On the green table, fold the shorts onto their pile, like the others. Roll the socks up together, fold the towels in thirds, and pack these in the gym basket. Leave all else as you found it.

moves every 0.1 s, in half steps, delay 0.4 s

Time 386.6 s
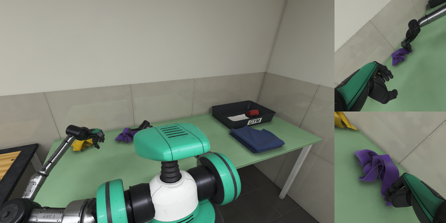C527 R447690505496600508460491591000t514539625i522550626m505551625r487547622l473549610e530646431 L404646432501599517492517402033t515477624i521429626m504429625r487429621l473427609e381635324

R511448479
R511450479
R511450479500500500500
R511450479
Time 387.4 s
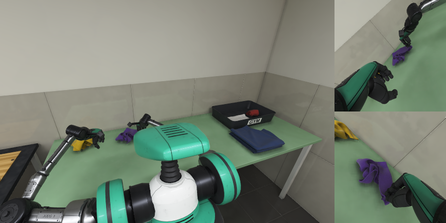C527 R450673499496600509459491591000t514540625i522550625m505551625r487547622l473549610e537642434 L404646432501599517492517402033t515477624i521429626m504429625r487429621l473427609e381635324

hold
hold
hold
R503484494e506488503
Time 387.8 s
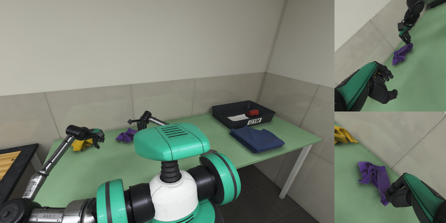C527 R452666496496599509459490591000t514540625i522550625m505551625r487547622l473549610e540641435 L404646432501599517492517402033t515477624i521429626m504429625r487429621l473427609e381635324

R506468489
R509448481502500500500
R510436477
R512428476502500502500
R514428476502500502500
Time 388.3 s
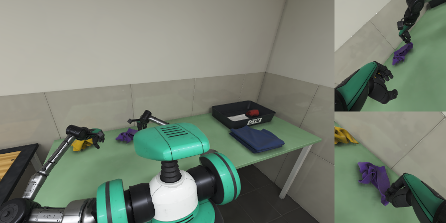C527 R452664496496599509459490591000t514540625i522550625m505551625r487547622l473549610e540640436 L404646432501599517492517402033t515477624i521429626m504429625r487429621l473427609e381635324

R514430474
R514430472502500500500
R517432468502500500500e514468502
R520438461502500500500e522470501
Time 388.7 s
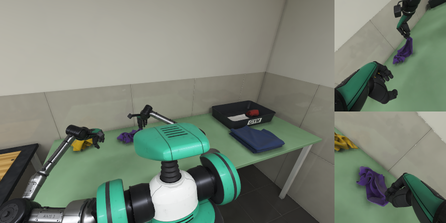C527 R454652491495599511459488590000t514540625i522550625m505551625r487547622l473549610e542635437 L404646432501599517492517402033t515477624i521429626m504429625r487429621l473427609e381635325

R525444455502498500500
R528448450502496500500
R531454446502494500500
R531456444502494500500
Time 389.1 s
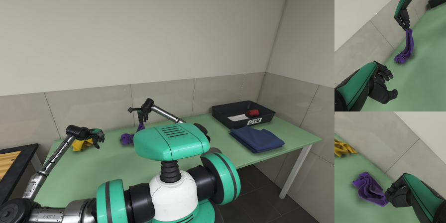C527 R457638486494599512459486590000t514540625i522550625m505551625r487547622l473549610e544630437 L404646432501599517492517402033t515477624i521429626m504429625r487429621l473427609e381635325

R531456444502494500500
R530458448502494500500
R525468459
R516480476
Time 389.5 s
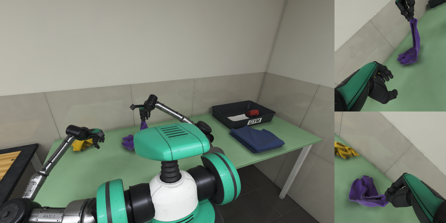C527 R463628475493599514457484589000t514540625i522550625m505551625r487547622l473549610e550626438 L404646432501599517492517402033t515477624i521429626m504429625r487429621l473427609e381635324

R506492489
hold
hold
hold
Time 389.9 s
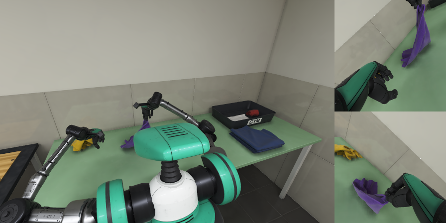C527 R468620466492598516454482587000t514540625i522550625m505551625r487547622l473549610e554624438 L404646432501599517492517402033t515477624i521429626m504429625r487429621l473427609e381635324

hold
hold
hold
hold
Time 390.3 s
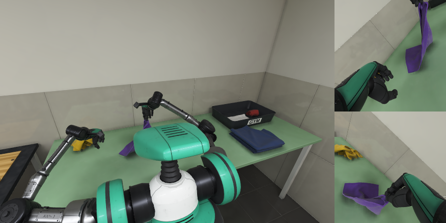C527 R469620465492599515454483587000t514540625i522550625m505551625r487547622l473549610e554624438 L404646432501599517492517402033t515477624i521429626m504429625r487429621l473427609e381635324

hold
hold
hold
hold
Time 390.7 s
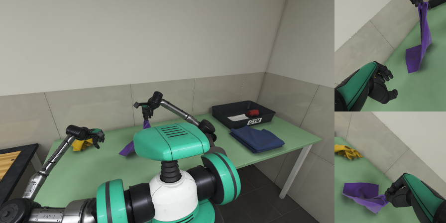C527 R469620465492599515454483587000t514540625i522550625m505551625r487547622l473549610e554624438 L404646432501599517492517402033t515477624i521429626m504429625r487429621l473427609e381635324

hold
hold
hold
hold
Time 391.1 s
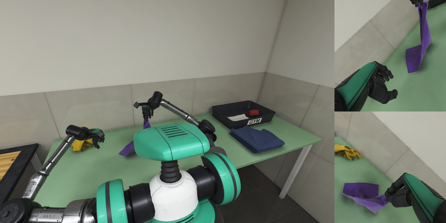C527 R469620465492599515454483587000t514540625i522550625m505551625r487547622l473549610e554624438 L404646432501599517492517402033t515477624i521429626m504429625r487429621l473427609e381635324

R507510491500494500500
R513524484498488500500
R522542473498482500500
R527552468498478500500e553538500
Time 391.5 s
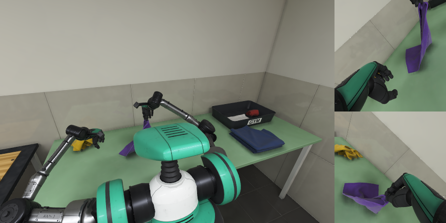C527 R469620465492599515454483587000t514540625i522550625m505551625r487547622l473549610e554624438 L404646432501599517492517402033t515477624i521429626m504429625r487429621l473427609e381635324

R532558462498476500500
R532558462496476499500
R532560460496474499500
R532560462496474497500
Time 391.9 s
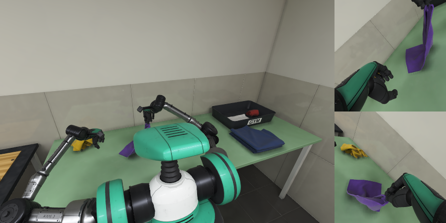C527 R471626461491599514446484583000t514540625i522550625m505551625r487547622l473549610e559628438 L404646432501599517492517402033t515477624i521429626m504429625r487429621l473427609e381635324

R532560462495476495500
R532558462495478495500
R532556460495480495500
R534556461495480493500
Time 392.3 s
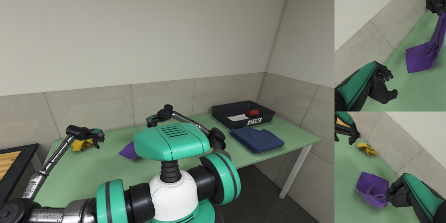C527 R478638453489599511432485572000t514541625i522550625m505551625r487547622l473549610e571637437 L404646432501599517492517402033t515477624i521429626m504429625r487429621l473427609e381635324

R534558461495478493500
R532556462495478493500
R532556460495480493500e551512473
R532556460495480493500
